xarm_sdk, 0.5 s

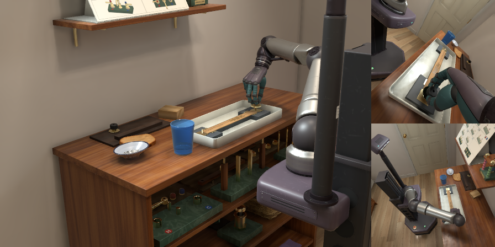R 487 -328 68, 0 0 -100, -4 100 0, 21, tips 15 29 124, 24 64 126, 6 66 125, -10 43 56, -22 41 51. Base. Camera -575 1205 642, 65 -68 -34, -73 -68 -3
arm.set_servo_cartesian([486.7, -328.5, 68.0, 180.0, -0.2, -177.7])
arm.set_gripper_position(188)
arm.move_thumb(14.9, 28.7, 124.4)
arm.move_index(23.8, 63.9, 125.6)
arm.move_middle(6.1, 66.1, 125.2)
arm.move_ring(-10.0, 43.4, 55.7)
arm.move_little(-21.7, 41.4, 50.6)
base.move(0.0, 0.0, 0.0)

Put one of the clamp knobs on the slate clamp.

arm.set_servo_cartesian([488.5, -329.1, 62.3, 180.0, -0.2, -177.7])
arm.set_gripper_position(60)
arm.move_thumb(14.8, 35.2, 122.5)
arm.move_index(23.3, 61.4, 124.6)
arm.move_middle(6.1, 61.7, 123.9)
arm.move_ring(-10.0, 42.9, 56.7)
arm.move_little(-21.7, 41.4, 52.2)
